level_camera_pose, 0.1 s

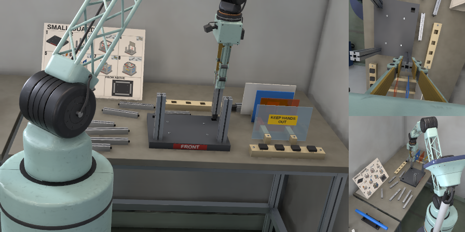R 237 698 1765, 0 100 0, -8 0 100, 29. Base. Camera 888, 4 44 90, 100 -9 0
R559674691500600500492500600029 B500500500

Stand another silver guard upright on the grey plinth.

R559676691500600500492500600000
